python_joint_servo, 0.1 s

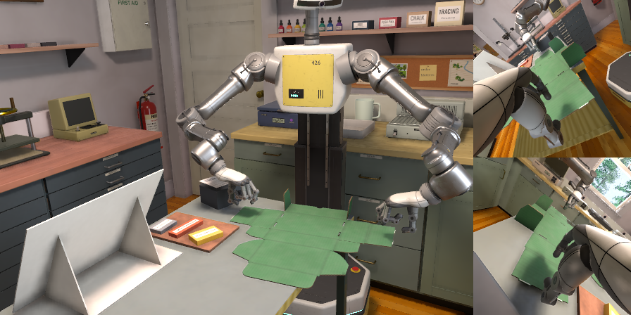R joints 38 43 -49 99 90 -53 -47, 583 -98 41, 1 20 -98, 4 98 20, 28, tips 15 20 122, 17 81 123, 7 47 80, -11 44 72. L joints 34 51 -24 66 106 -87 -89, 604 402 40, -1 -20 -98, 4 98 -20, 28, tips 15 -20 122, 17 -81 124, 7 -47 80, -11 -43 72. Torso joints 802. Base. Camera 1818 476 637, -86 -42 -30, -42 91 -5
right.servo_j([0.670, 0.758, -0.859, 1.736, 1.570, -0.933, -0.814])
right.gripper.move(0.028)
right.move_thumb(0.015, 0.020, 0.122)
right.move_index(0.017, 0.081, 0.123)
right.move_middle(0.007, 0.047, 0.080)
right.move_ring(-0.011, 0.044, 0.072)
left.servo_j([0.593, 0.894, -0.427, 1.157, 1.859, -1.523, -1.551])
left.gripper.move(0.028)
left.move_thumb(0.015, -0.020, 0.122)
left.move_index(0.017, -0.081, 0.124)
left.move_middle(0.007, -0.047, 0.080)
left.move_ring(-0.011, -0.043, 0.072)
torso.move(0.802)
base.move(0.000, 0.000, 0.000)

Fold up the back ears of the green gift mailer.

right.servo_j([0.678, 0.741, -0.852, 1.664, 1.615, -0.956, -0.896])
right.move_middle(0.007, 0.046, 0.080)
left.servo_j([0.557, 0.886, -0.427, 1.198, 1.848, -1.481, -1.529])
left.move_index(0.017, -0.082, 0.124)
left.move_middle(0.007, -0.047, 0.081)
